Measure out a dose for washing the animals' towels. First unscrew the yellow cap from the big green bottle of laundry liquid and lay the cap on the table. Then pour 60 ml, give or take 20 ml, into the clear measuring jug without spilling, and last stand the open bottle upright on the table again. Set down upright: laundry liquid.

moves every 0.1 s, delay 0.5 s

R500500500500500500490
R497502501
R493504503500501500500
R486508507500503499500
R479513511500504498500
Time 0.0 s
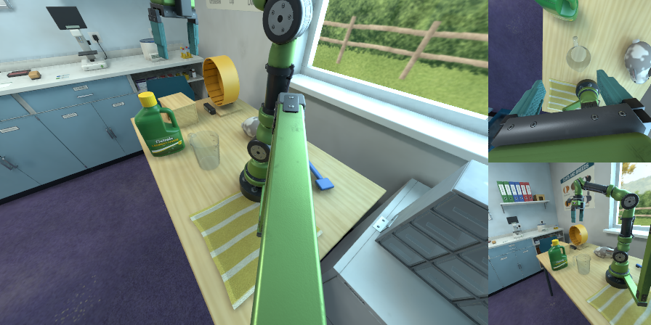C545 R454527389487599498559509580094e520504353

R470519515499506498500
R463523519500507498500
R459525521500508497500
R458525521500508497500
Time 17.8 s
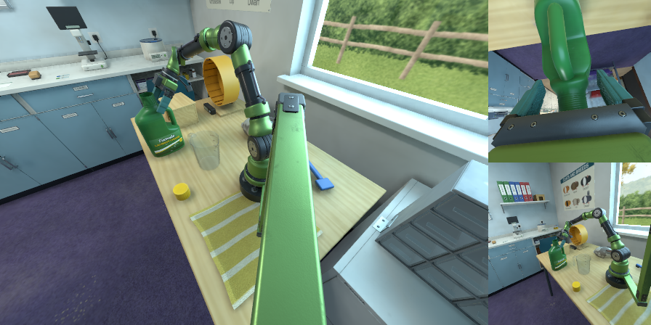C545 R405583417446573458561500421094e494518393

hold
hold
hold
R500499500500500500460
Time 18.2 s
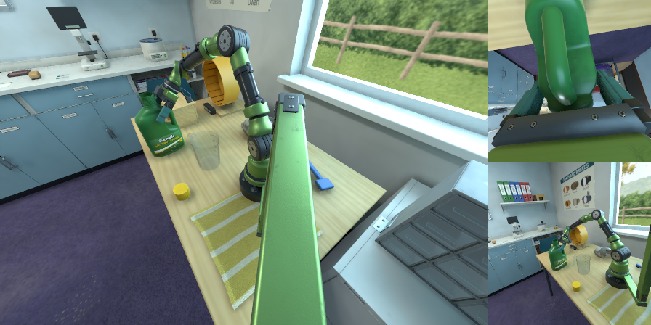C545 R402590415443570456561500421094e493521397

R500499500500500500460
R500500500500500500460
hold
R501500500499500500460
R501500500500500500490
R501500500500500500490
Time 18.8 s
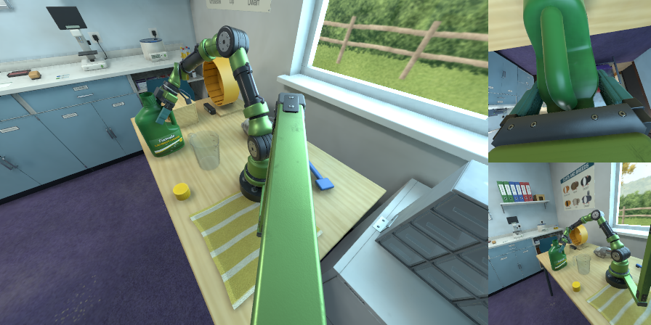C545 R401591414443570456561500421094e492521397

R501500500500500500490
hold
hold
hold
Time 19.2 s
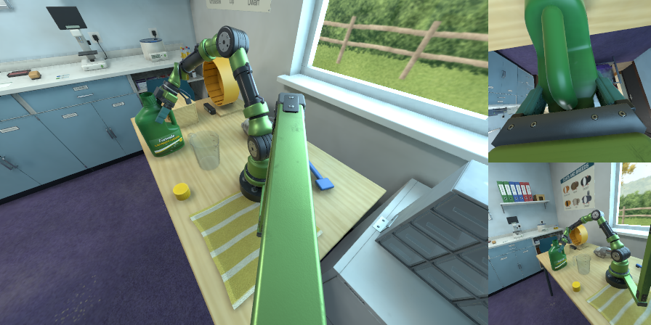C545 R401591415443569456561500421080e492521397

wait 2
R501496500
R501491500
R500481500
R499468500
R499458501
R502449502500500501500
R507448502502498499500
R515452504504495497500
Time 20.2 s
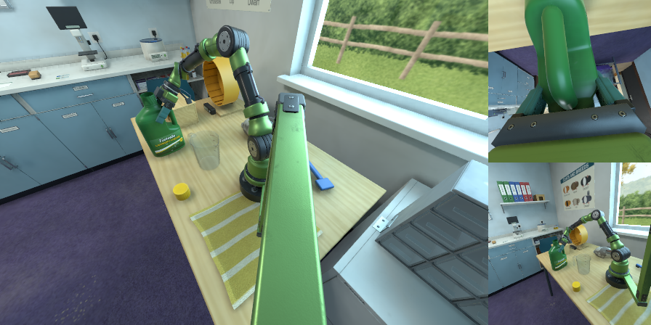C545 R402591415444570456561500421080e492521397

R527465506508490493500
R538476508511486490500
R544488509514484489500
R546494509515484489500
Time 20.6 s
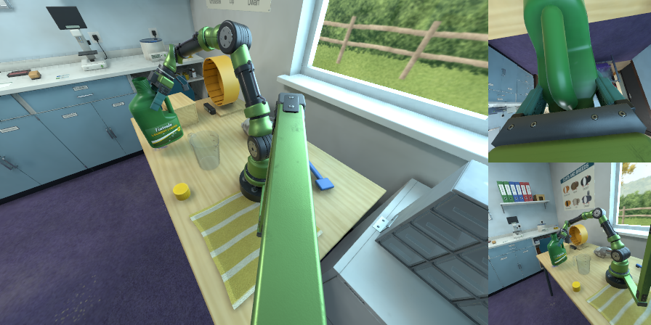C545 R403571415446571456563499422080e494517392

R547498509516484490500e509489481
R548500509516483491500
R548500509517483491500
R549500510519483491500
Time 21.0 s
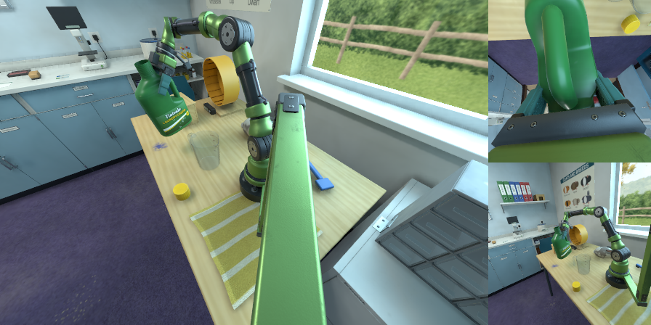C545 R415562417463582458574499433080e495516390

R549500509520483492500
R547501508521484493500
R541503507521487494500
R533504505520489495500
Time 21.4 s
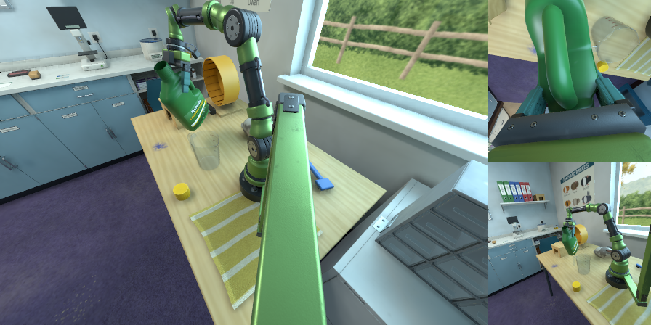C545 R435563419484594471588500453080e499512383

R523506501520492496500
R515509498520495496500
R508511496520497496500
R502512494520499496500
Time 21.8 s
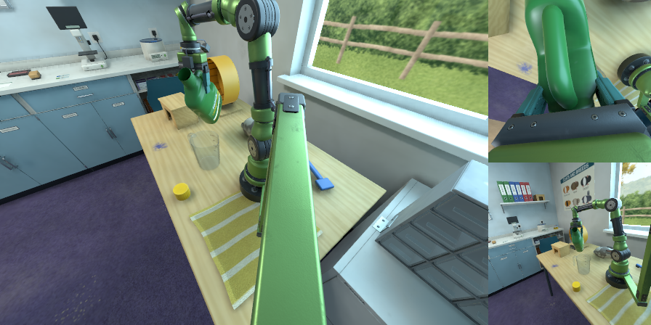C545 R456566422499600498597501477080e509505366

R499511495519499497500
R499509497516499498500
R500506499513499499500
R500503500511500499500
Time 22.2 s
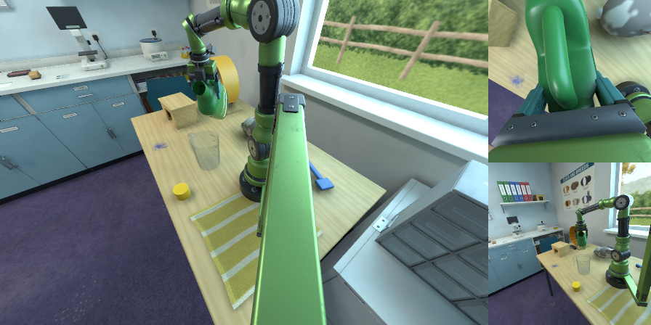C545 R463571421503598518599500485080e514504355

R500499501
hold
hold
hold
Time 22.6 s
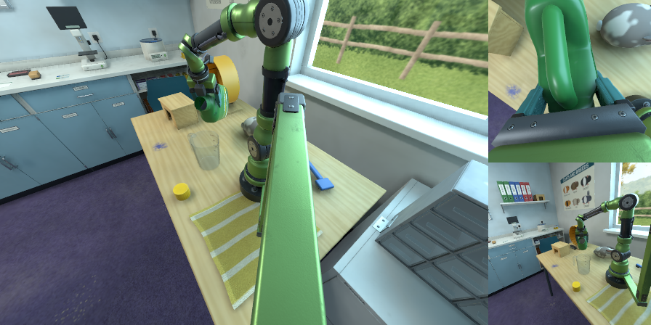C545 R463579419505593537599500486080e516505348

R500500501510500498500
R500505501514500498500
R501506501514500498500
R501504501511500498500
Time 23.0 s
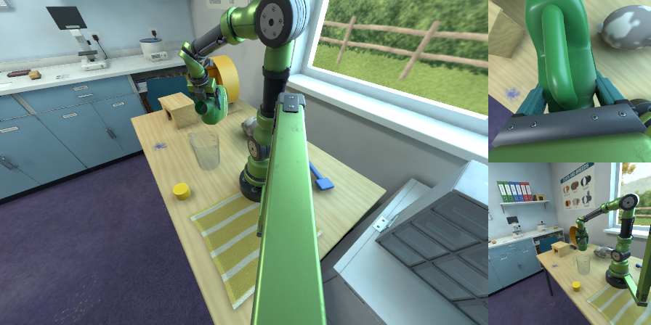C545 R463580419506591541599500485080e517505348

R500502500509500498500
R500499500508499499500
hold
hold
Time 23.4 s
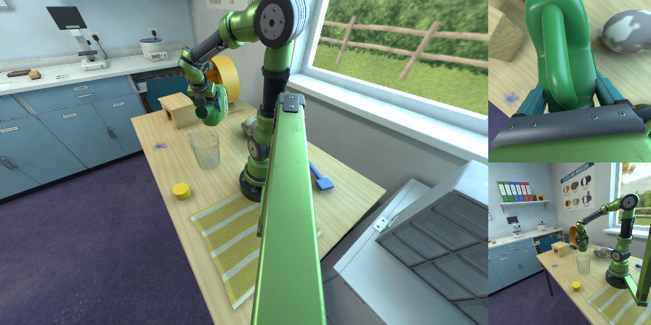C545 R463584420507586550599500485080e516505347

hold
hold
R501490500502500499500
R501485500499500500500
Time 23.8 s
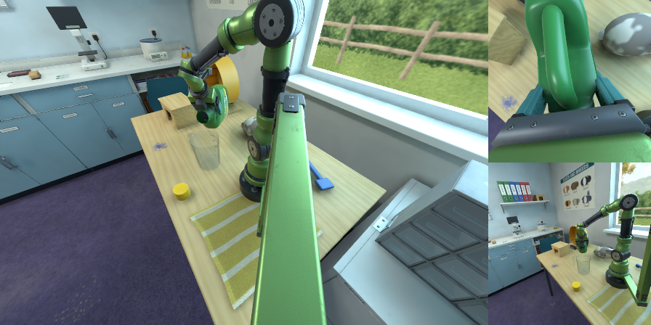C545 R463586420507584554599500486080e516505348

R500483501498500500500
R500484501500500500500
hold
R500491501
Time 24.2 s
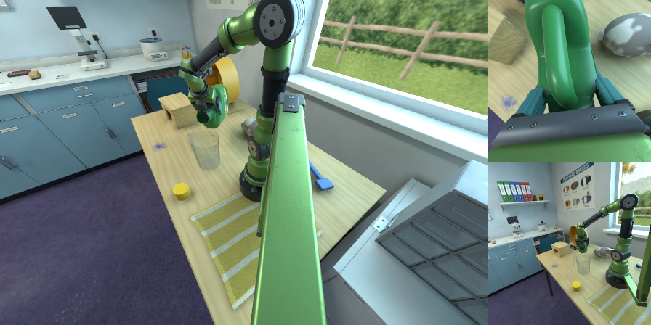C545 R463586419508584553599500486080e516505347

hold
hold
R500494500
R500495500
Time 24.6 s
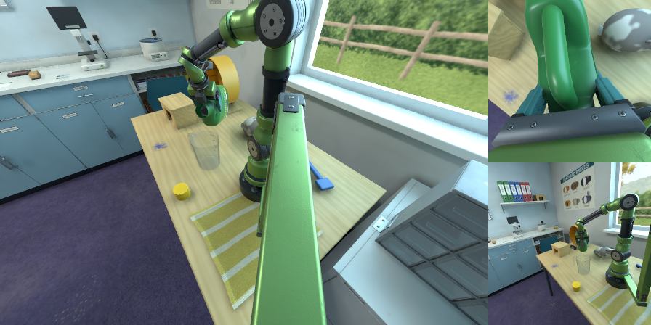C545 R464582419507589544599500486080e516505348

R500500500509500499500
R500504501513500498500
R501503500513500498500
R500501500512500498500
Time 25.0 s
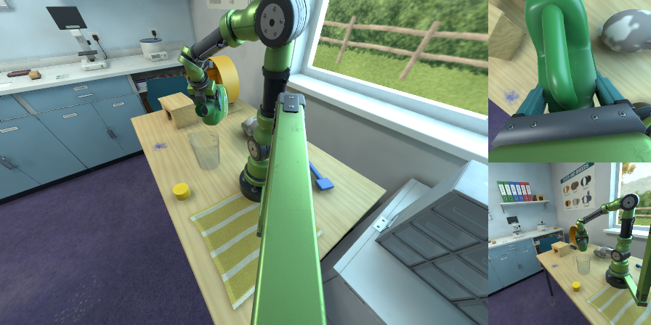C545 R463582419507589545599500486080e517505347

R500497500510500499500
R500494500508499499500
hold
R501493501506500499500
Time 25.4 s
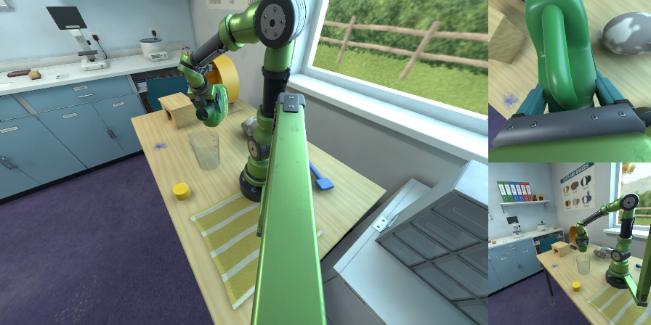C545 R463584419508585552599500485080e516505347

hold
hold
R500495500502500499500
R500495500500500500500
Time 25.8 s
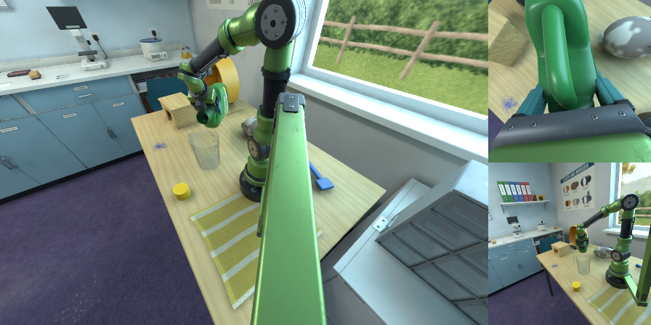C545 R463585419508582557599500486080e516505347

R500493500500500500500
R501490501501500500500
R501490500
hold
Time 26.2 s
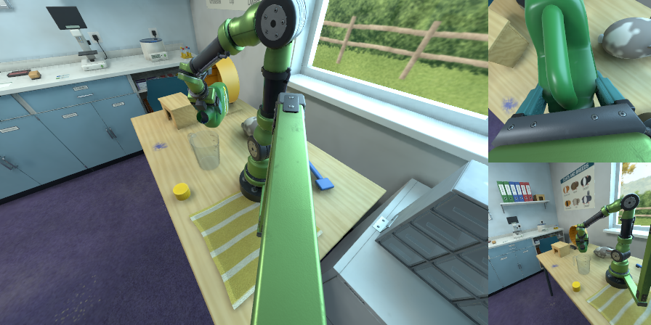C545 R463585420508582557599500485080e516505347

hold
hold
R500494501
R500495501506500499500
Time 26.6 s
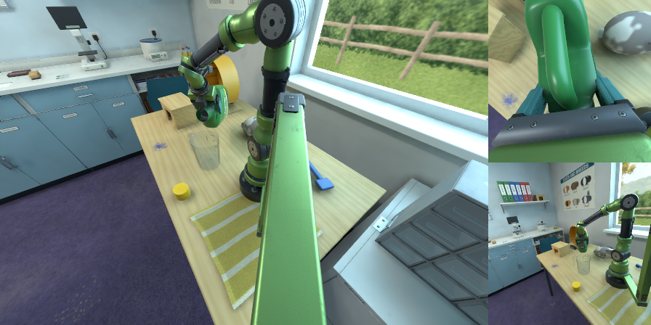C545 R463585419507587549599500485080e516505347

R500498501509500498500
R501499500512500498500
R500495500512500499500
R500490500511500499500
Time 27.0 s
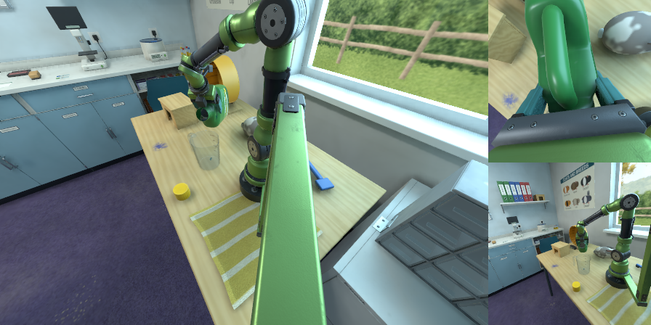C545 R463584419507586550599500485080e516505347

R500490500
R501492500507499498500
R501494500
R501494500506500499500
